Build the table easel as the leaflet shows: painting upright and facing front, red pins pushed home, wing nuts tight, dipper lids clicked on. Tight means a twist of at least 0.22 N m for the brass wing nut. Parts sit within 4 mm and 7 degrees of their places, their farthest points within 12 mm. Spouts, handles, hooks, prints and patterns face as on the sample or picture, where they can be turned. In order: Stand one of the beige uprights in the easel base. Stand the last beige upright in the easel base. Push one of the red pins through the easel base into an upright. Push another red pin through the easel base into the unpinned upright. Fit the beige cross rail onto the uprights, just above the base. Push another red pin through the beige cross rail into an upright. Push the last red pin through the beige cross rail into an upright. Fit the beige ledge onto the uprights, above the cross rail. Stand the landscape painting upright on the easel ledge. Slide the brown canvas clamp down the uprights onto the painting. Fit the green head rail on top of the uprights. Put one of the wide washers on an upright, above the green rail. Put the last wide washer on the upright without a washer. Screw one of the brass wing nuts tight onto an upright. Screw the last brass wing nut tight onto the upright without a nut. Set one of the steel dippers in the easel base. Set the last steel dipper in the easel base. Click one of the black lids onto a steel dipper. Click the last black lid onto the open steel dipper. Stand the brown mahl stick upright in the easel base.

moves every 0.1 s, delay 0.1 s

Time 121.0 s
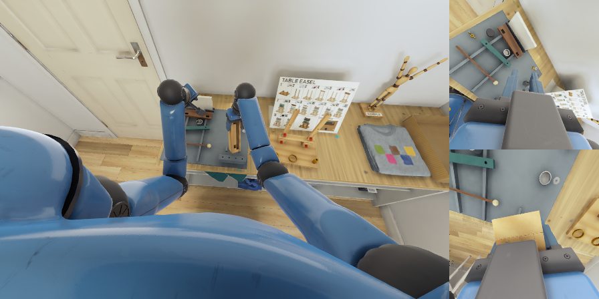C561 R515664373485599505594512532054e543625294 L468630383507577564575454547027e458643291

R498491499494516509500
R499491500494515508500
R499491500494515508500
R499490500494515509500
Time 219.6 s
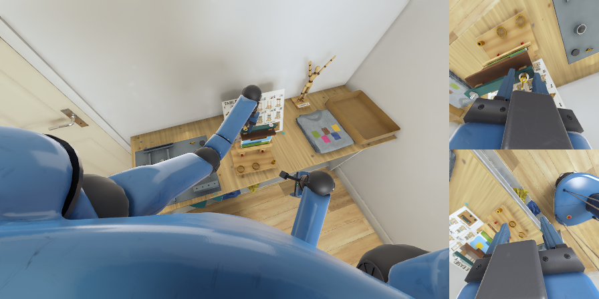C561 R581677301508597524478525406066e554648216 L531672374500600500408500539043e488626308

L500499500500499500500
L500499500500489500500
L500499500500477500500
L500499500500463500500
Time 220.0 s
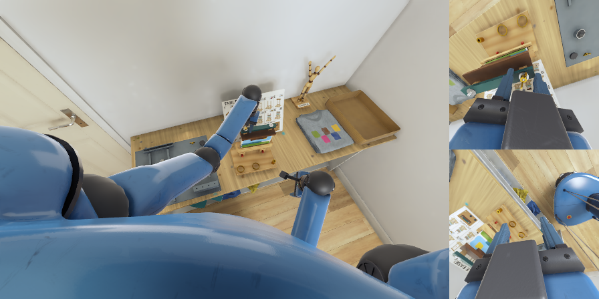C561 R581677301508597524478525406066e554648216 L531672375500600500404500528043e488626308

L500499500500453500500
L500500500500448500500
L500500500500447500500
L500499500500447500500
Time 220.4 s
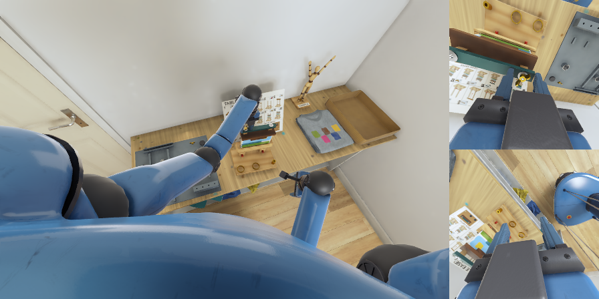C561 R581677301508597524478525406066e554648216 L531671375500600500409500458043e488626308

L500499500500447500500
L500499500500447500500
L500500500500447500500
L500500500500447500500
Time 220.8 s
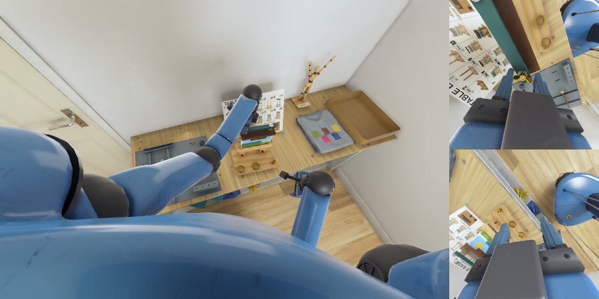C561 R581677301508597524478525406066e554648216 L531671375500600500467500405043e488626308

L500499500500447499500
L500499500500447499500
L500500500499447500500
L500500500499447500500
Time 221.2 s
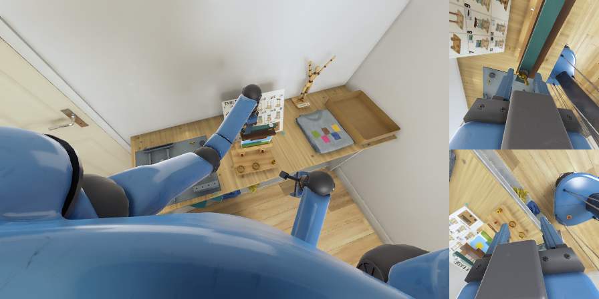C561 R581677301508597524478525406066e554648216 L531671375500600500546500411043e488626308

L500499500500447500500
L500499500500447500500
L500499500500447500500
L500500500500447500500
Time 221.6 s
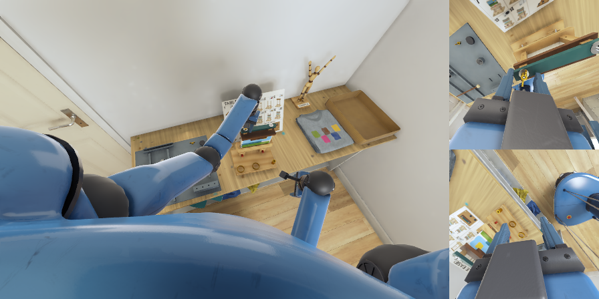C561 R581677301508597524478525406066e553648216 L531671375500600500596500472043e488626309

L500500500500447500500
L500499500500447500500
L500499500500447500500
L500499500500447500500
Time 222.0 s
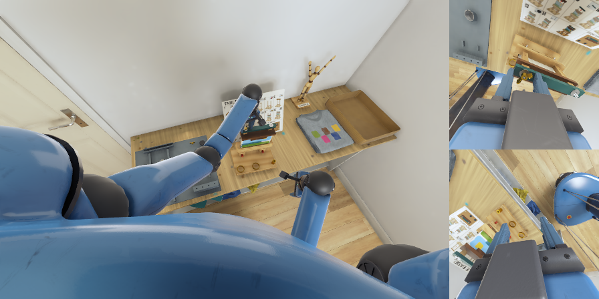C561 R581677301508597524478525406066e554648216 L531671375500600500587500550043e488625309

L500500500500447500500
L500500500500447500500
L500499500500447500500
L500499500500447500500
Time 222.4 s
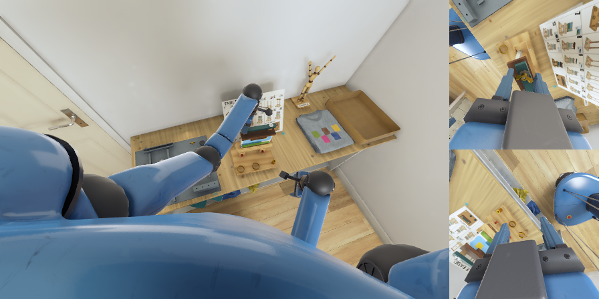C561 R581677301508597524478525406066e554648216 L531671375500600500534500594043e488625309

L500500500500449500500
L500500500500458500500
L500499500500470500500
L500500500500484500500
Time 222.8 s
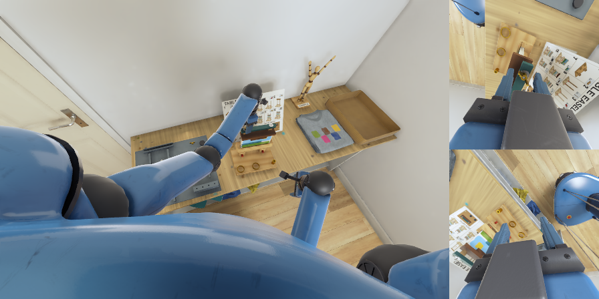C561 R581677301508597524478525406066e554648216 L531671375500600500457500590043e488625309

hold
hold
L500499499500500500460
L500499499500500500460
L500500500500500500460
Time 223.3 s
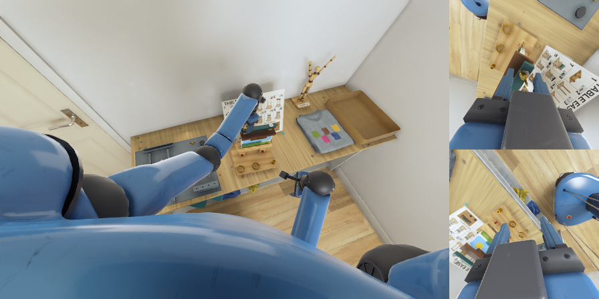C561 R581677301508597524478525406066e554648216 L531671375500600500449500586043e488625309

L500500500
L500500500500500500465
hold
hold
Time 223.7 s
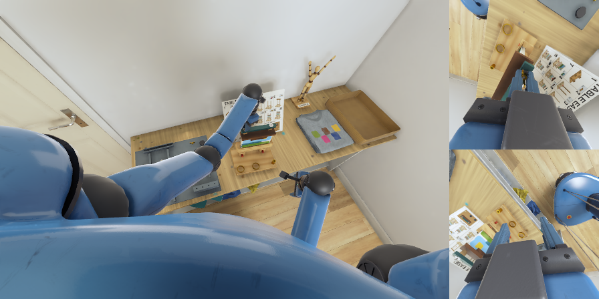C561 R581677301508597524478525406066e554648216 L531671375500600500449500586012e488625309

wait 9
L500500499500512500500
L500500499500525500500
L500501500500537500500
L500501500500547500500
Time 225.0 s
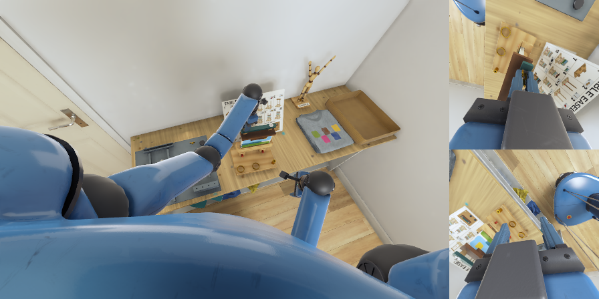C561 R581677301508597524478525406066e554648216 L531671375500600500465500594012e488625309

L500501500500552500500
L500501500500553500500
L500501500500553500500
L500501500500553499500
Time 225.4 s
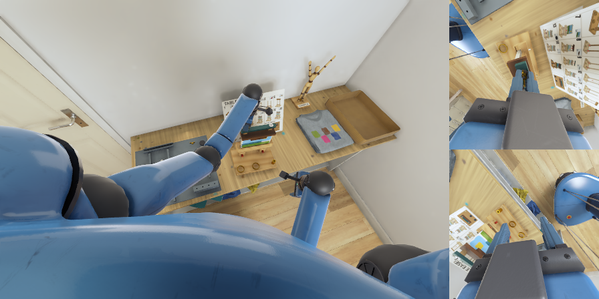C561 R581677301508597524478525406066e554648216 L531671375500600500539500592012e488625309

L500501500500553499500
L500501499500553500500
L500501499500553500500
L500501500499553500500
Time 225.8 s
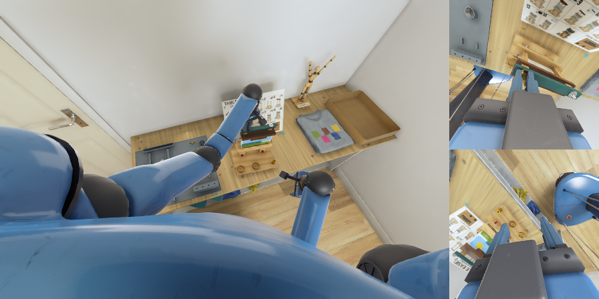C561 R581677301508597524478525406066e554648216 L531671375500600501593500536012e488625309

L500501500499554500500
L500501500500554500500
L500501499500553500500
L500501499500553500500
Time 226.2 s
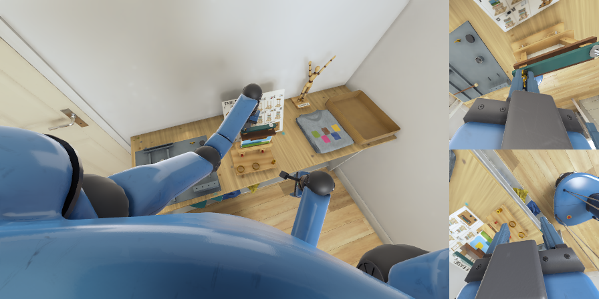C561 R581677301508597524478525406066e554648216 L531671375500600500594500466012e488625309

L500501500499553500500
L500500500499553500500
L500501500500553500500
L500501499500553500500
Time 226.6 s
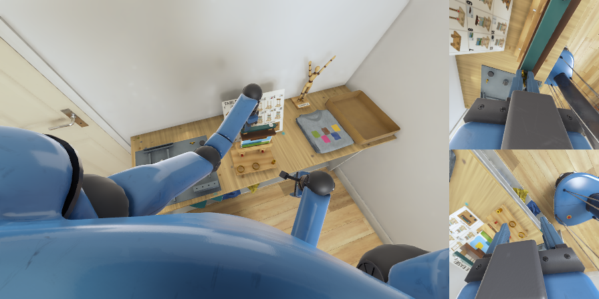C561 R581677301508597524478525406066e554648216 L531671375500600500531500405012e488625309

L500501499500553500500
L500501500500554500500
L500501500499554500500
L500500500500553500500
